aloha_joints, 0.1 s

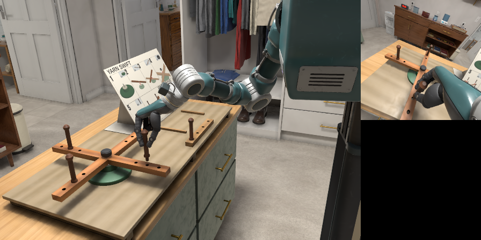R joints 18 30 -41 126 7 -84 71, 469 -39 180, 10 30 -95, 97 -25 3, 5, tips 15 34 124, 24 53 125, 6 56 125, -10 40 61, -20 38 55. Torso joints 684. Base. Camera 169 756 619, 22 -89 -40, -98 -22 -4
[0.306, 0.521, -0.719, 2.192, 0.125, -1.466, 1.237, 0.05, 0.015, 0.034, 0.124, 0.024, 0.053, 0.125, 0.006, 0.056, 0.125, -0.010, 0.040, 0.061, -0.020, 0.038, 0.055, 0.684, 0.000, 0.000, 0.000]

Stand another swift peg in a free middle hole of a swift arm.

[0.300, 0.514, -0.727, 2.180, 0.111, -1.455, 1.239, 0.00, 0.016, 0.047, 0.119, 0.022, 0.047, 0.123, 0.006, 0.049, 0.122, -0.010, 0.040, 0.061, -0.020, 0.038, 0.055, 0.684, 0.000, 0.000, 0.000]
